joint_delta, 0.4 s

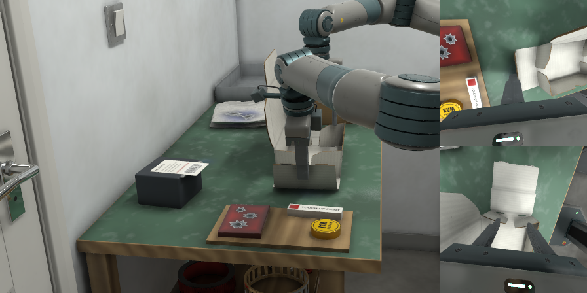R joints 108 36 -102 94 -75 88 -34, 636 -206 82, -1 0 -100, -100 1 1, 75. L joints 99 34 -94 93 -74 77 -121, 642 113 57, 0 -28 -96, 2 -96 28, 0. Torso joints 524. Base. Camera 498 1318 543, 25 -91 -32, -97 -24 -7

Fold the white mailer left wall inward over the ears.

R492500489500496489497501 L467494498505477460505501 T499 B500500500
